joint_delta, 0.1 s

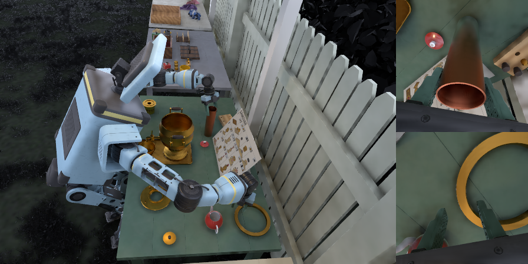R joints 108 64 -90 71 -91 77 -38, 545 -529 66, 0 0 -100, 71 -71 0, 46. L joints 115 13 -74 53 89 -82 -37, 681 65 196, 9 -33 -94, 97 26 0, 59. Torso joints 349. Base. Camera -17 -1008 1155, 37 65 -67, 90 -42 9

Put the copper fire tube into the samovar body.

L504499502499501495498490
